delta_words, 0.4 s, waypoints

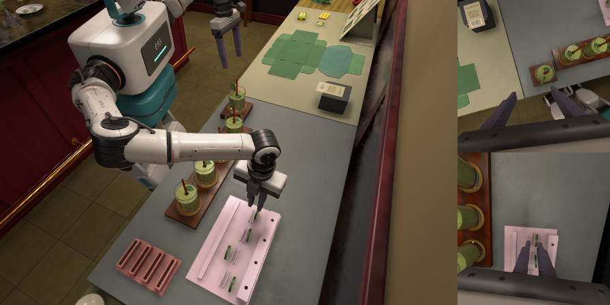R 62 675 363, -1 100 -1, 87 1 -50, 18. L -1 536 937, 15 98 -10, -55 0 -84, 92. Camera 760, -2 77 64, 100 3 0

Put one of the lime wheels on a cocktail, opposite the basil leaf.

R right 8 down 13 near 3 ccw 1 tipright 1 L right 0
